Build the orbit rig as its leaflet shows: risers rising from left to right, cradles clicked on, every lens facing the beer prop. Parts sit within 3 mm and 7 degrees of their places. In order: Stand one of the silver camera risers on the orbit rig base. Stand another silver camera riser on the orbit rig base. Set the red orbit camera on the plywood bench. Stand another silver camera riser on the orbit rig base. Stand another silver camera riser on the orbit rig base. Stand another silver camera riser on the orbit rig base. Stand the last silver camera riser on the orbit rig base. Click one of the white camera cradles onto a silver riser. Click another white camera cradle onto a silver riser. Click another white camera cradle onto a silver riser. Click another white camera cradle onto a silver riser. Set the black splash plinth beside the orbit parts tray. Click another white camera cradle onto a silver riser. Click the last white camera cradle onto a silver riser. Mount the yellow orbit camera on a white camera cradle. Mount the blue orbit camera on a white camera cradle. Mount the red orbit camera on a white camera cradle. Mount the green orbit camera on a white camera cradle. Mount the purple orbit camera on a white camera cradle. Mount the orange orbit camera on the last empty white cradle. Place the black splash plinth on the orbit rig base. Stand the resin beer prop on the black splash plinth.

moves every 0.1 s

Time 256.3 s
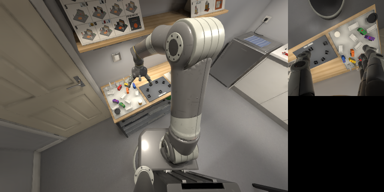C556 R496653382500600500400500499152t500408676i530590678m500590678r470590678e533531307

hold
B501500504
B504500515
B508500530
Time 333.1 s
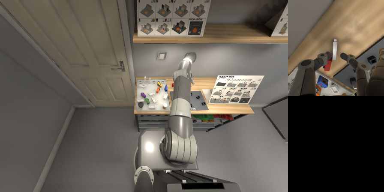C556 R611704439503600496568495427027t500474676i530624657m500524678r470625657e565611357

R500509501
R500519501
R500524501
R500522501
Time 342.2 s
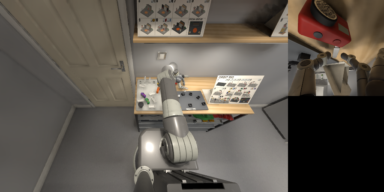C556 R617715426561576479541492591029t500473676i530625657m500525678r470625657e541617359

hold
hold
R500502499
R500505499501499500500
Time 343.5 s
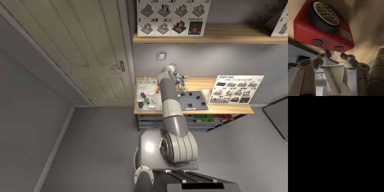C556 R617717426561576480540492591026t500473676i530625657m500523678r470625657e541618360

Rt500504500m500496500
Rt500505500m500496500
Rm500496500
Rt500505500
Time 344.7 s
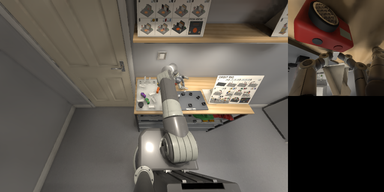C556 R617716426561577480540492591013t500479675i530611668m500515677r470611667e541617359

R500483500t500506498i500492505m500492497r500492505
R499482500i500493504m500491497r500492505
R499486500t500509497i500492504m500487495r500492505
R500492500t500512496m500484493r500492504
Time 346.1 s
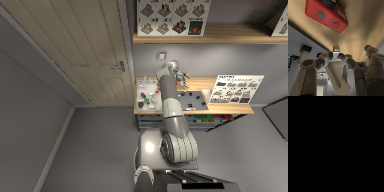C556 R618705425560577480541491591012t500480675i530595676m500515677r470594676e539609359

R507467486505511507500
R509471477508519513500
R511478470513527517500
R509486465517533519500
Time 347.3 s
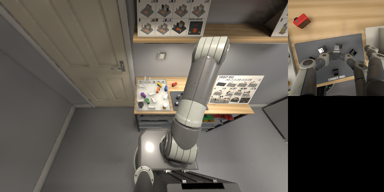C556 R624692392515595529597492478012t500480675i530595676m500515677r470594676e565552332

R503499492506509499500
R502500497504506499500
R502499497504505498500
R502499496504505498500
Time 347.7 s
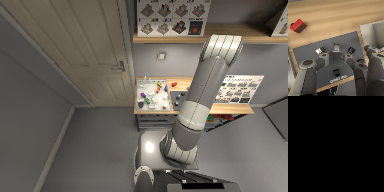C556 R626692390520592534594491468012t500480675i530595676m500515677r470594676e569549327

R502499496505505499500e516495488
R502502496504505499500e525496483
R502501496504505499500
R502500495504506499500
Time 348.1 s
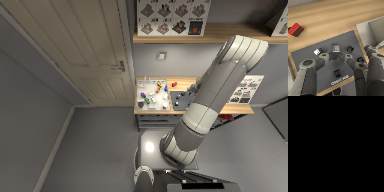C556 R627692389525589538591492460012t500480675i530595676m500515677r470594676e580547319

R502499495504506499500e538501472
R501498498504505499500e538504472
R504497498505505498500e528504479
R505500496506507497500e526507483
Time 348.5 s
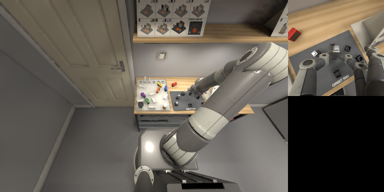C556 R628692387531586541587492451012t500480675i530595676m500515677r470594676e593548309

R510501495509513495500
R517501493512518492500
R520501494514519491500
R525505497512518491500
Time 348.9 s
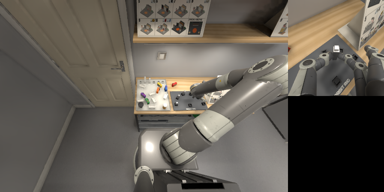C556 R636692385551574544570494429012t500480675i530595676m500515677r470594676e605555304

R531509500510517490500
R527513502507512492500
R517514502503506496500e512522508
R508509500e507513504
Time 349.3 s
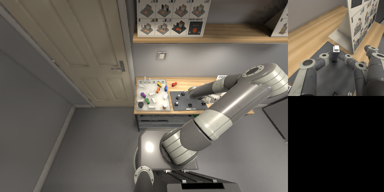C556 R647697385564565541558494419012t500480675i530595676m500515677r470594676e612566309

hold
R499500500
R499500500
hold
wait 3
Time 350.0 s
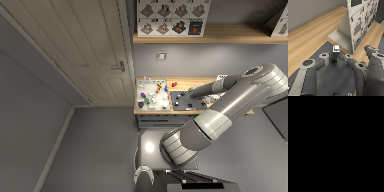C556 R647698385564565541558494419012t500480675i530595676m500515677r470594676e612566309

R500501500501500499500
R500503500
R500504500
R500503500
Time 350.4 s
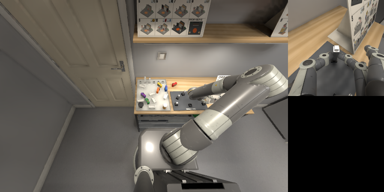C556 R647699385565564542558494419012t500480675i530595676m500515677r470594676e613568310

R499504500
R499505500
R500504500
hold
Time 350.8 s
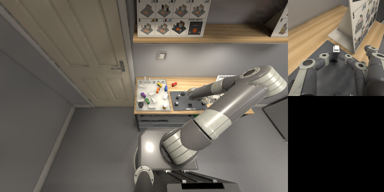C556 R647701385564564542558494419012t500480675i530595676m500515677r470594676e613570310

hold
hold
hold
R500503500m500477489
R500506500
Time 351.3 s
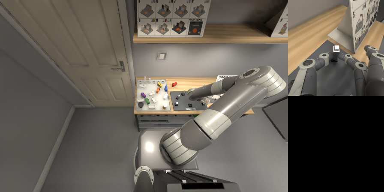C556 R647702385564564542558494419012t500480675i530595676m500515677r470594676e614570311

R500507500
R500507500
R499505499
R500503499t500513495m500482492
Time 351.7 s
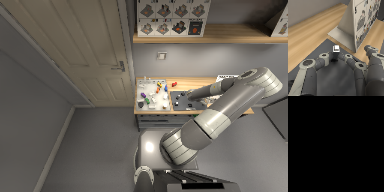C556 R647704385564564542558494419012t500480675i530595676m500515677r470594676e614573312

R500501500t500504499m500494498
R500500500t500499500m500501500
Rt500498500m500502500
Rt500497500m500503500
Rt500496500m500503500
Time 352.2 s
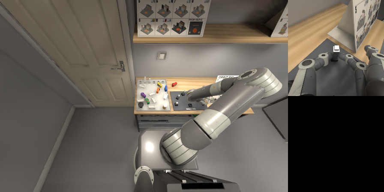C556 R647704385565564542558494419018t500477675i530595676m500518677r470594676e614573312

Rt500494500i500514492m500507500r500514493
Ri500519489r500520489
Rt500498500i500520488r500522487
Rt500499500i500518488m500503501r500516489
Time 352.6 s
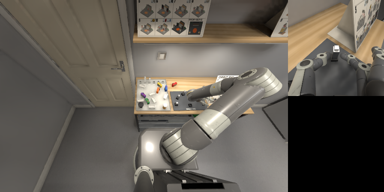C556 R647704385565564542558494419029t500472676i530614666m500524677r470614665e614573312

Ri500512491r500512491
Ri500508493
Rr500505496
Ri500502498
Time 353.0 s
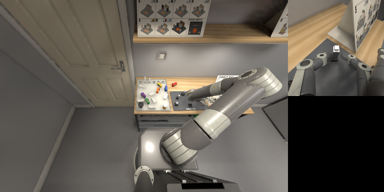C556 R647704385565564542558494419030t500472676i530623658m500525678r470624658e614573312

hold
R500498500i500501499
R500487500r500501499
R500475500
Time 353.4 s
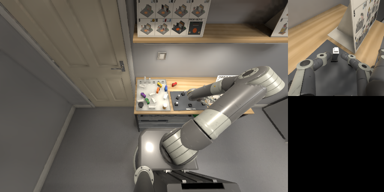C556 R647701385565564542558494419030t500472676i530624657m500526678r470623658e613571311

R498470500e489475490
R494471502r500502498e487477491
R483480508499502502500e483482502
R470489514498503503500e480489513
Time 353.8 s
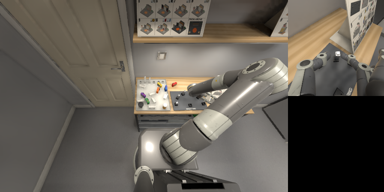C556 R641690387564566540557495418030t500472676i530624657m500526678r470623659e607560309

R457498521496504504500e478495523
R449504524495506506500e475500529
R446504525495508508500e474502529
R444502526494508509500e476504526
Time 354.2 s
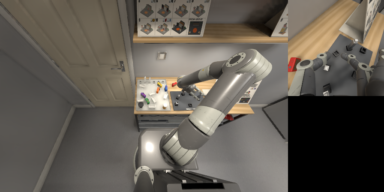C556 R619691397560574530549495413030t500472676i530624657m500526678r470623659e597560320

R444501525494509511500e479507524
R445501525494510512500e482510523
R446500526494509512500e485513522
R446500526494509513500e487516521
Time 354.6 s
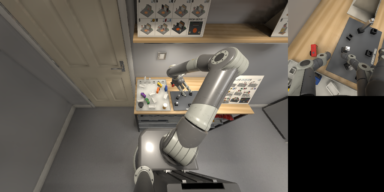C556 R594691408549586514537494407030t500472676i530624657m500526678r470623659e589564330

R446500525495510514500e488518521
R447500525496511514500e488520521
R448500524496511513500e487522520
R447500524497510514500
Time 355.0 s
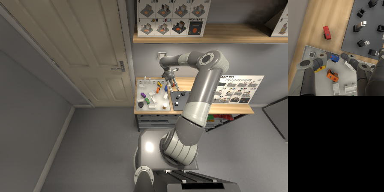C556 R570691419531595501523494403030t500472676i530624657m500526678r470623659e582573339

R447499524498510514500
R448499525498509513500
R447500525499508512500
R446500524500508511500e481525517
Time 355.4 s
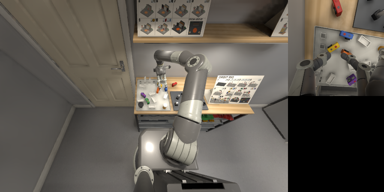C556 R545691429512599495510494401030t500472676i530624657m500526678r470623659e573583348

R447500523500507509500e483532516
R450500522500506508500e483536516
R459499519500504506500e483529511
R469497514501502504500e486522508
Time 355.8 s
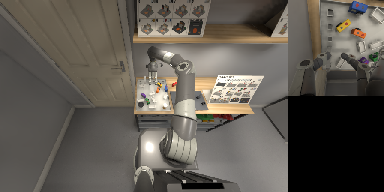C556 R525691438501600494502494400030t500472676i530624657m500526678r470623659e565597355

R482502508501501502500
R494507503
R499506501
hold
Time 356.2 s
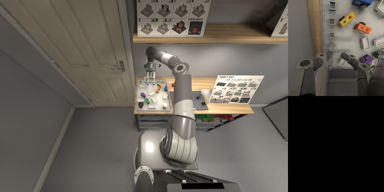C556 R521693440500600494502494400030t500472676i530624657m500526678r470623659e561602356

R499500499
hold
hold
hold
R500500504
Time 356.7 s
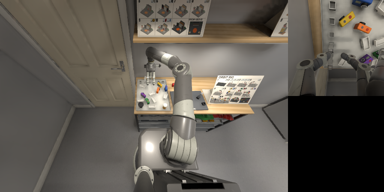C556 R521693440500600494502494400030t500472676i530624657m500526678r470623659e562601356

R500500507
R499502509500499500500
R501504508
R501509506501499500500
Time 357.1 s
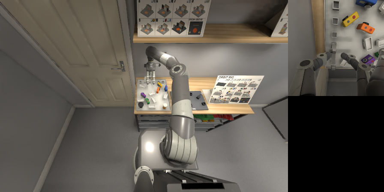C556 R521693443500600494503494400030t500472676i530624657m500526678r470623659e558605358

R500514503
R500516501
R500515500
R500512500
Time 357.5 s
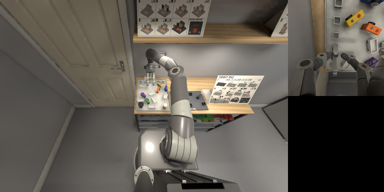C556 R521700444500600495503495400030t500472676i530624657m500526678r470623659e557609358

R500508500
R500504500
R500502499
hold
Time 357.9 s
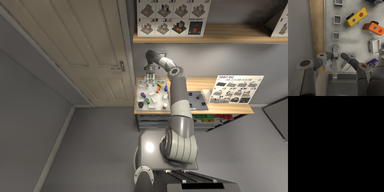C556 R521703444500600495503495400030t500472676i530624657m500526678r470623659e557610358

R501500500
hold
Rt500508500m500491500r500502498
Rt500502500m500496499
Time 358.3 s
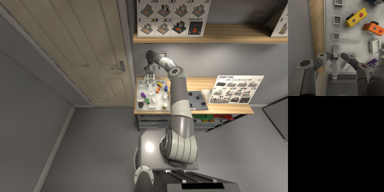C556 R521703444500600495503495400028t500473676i530624657m500524678r470623659e557610358

Rt500509497i500497503m500486495r500499500
Rt500504500i500501500m500495500r500503498
Rm500498501
Rt500502500i500501500m500498500r500505496
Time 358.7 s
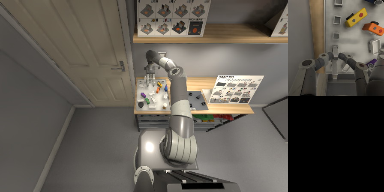C556 R521703444500600495503495400016t500478675i530625657m500517678r470621660e557610358

Rt500510496i500495505m500483492r500499500
Rt500517492i500492507m500471485r500494505
R500498500t500518492i500491508m500472485r500492506
R500494500t500520492i500492506m500470485r500492506
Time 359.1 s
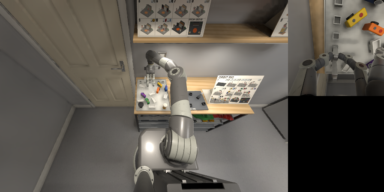C556 R521703444500600495503495400012t500480674i530619662m500515676r470618662e557610358

R500489500i500492506r500492506
R500485500i500493505r500492505
R500485500r500492505
R500489500r500492505
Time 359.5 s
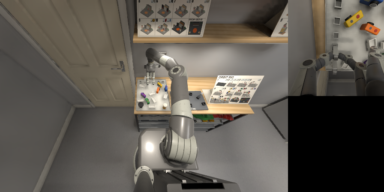C556 R521697444500600495503495400012t500481675i530607671m500515676r470608669e557607358

R500493500i500501499r500492505
Rr500492505
hold
hold
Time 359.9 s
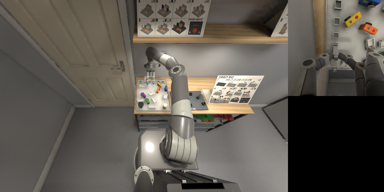C556 R521695444500600495503495400012t500481675i530603673m500515676r470600675e557606358

hold
hold
hold
R508492499
R519484498
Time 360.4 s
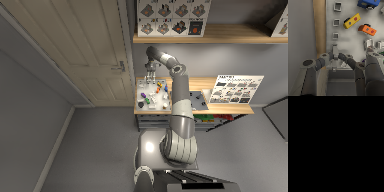C556 R524693444501600495503495400012t500481675i530603673m500515676r470598675e559605357

R536483496500502501500
R550488494500503501500
R558493491499503500500e541492486
R559495489499503500500
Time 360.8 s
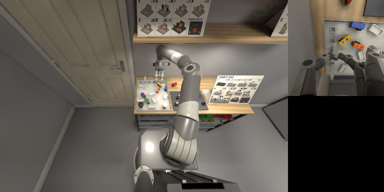C556 R546688441500600495499495400011t500481675i530603673m500515676r470598675e574599353

R558497487500504500500
R559497485500505500500
R558498482499505500500
R558499480499505500500
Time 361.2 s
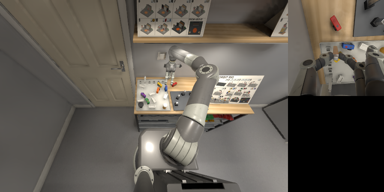C556 R572688433499600495492495400011t500481675i530603673m500515676r470598675e590595344

R557498478500506500500e536494475
R556497476500506500500
R556498474499505500500
R553498473499505500500
